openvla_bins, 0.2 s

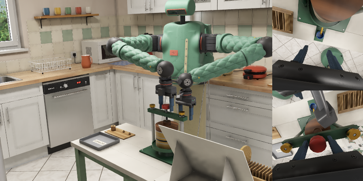R 160 93 1671, 5 97 24, 67 15 -73, 62. L 281 148 1781, 5 97 24, -67 -15 73, 60. Base. Camera 762, -5 -97 -24

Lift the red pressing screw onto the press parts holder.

128 128 128 128 128 128 69 128 128 128 128 128 128 140 128 128 128
